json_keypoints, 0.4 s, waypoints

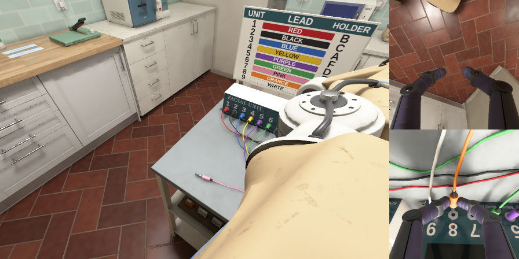R 49 -686 50, 0 -46 -89, 100 0 0, 7, tips 0 -13 146, 0 11 146. L 325 294 188, 8 5 -100, -51 86 0, 25, tips 0 21 146, 0 -20 147. Base. Head -55 44. Camera 64 -69 589, 41 -59 -70, -82 -57 0
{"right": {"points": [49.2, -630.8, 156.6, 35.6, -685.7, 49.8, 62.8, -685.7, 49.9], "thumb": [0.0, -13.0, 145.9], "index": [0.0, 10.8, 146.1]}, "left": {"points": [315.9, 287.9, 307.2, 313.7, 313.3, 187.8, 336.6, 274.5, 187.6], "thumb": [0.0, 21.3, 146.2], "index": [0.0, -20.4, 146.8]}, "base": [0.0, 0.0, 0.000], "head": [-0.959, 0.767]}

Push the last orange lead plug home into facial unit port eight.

{"right": {"points": [50.6, -642.6, 156.4, 40.6, -697.5, 49.6, 60.6, -697.5, 49.6], "thumb": [0.0, 1.0, 139.9], "index": [0.0, -9.2, 136.1]}, "left": {"points": [315.9, 287.6, 307.3, 313.7, 313.0, 187.8, 336.6, 274.1, 187.7], "index": [0.0, -20.5, 146.8]}, "head": [-0.958, 0.767]}
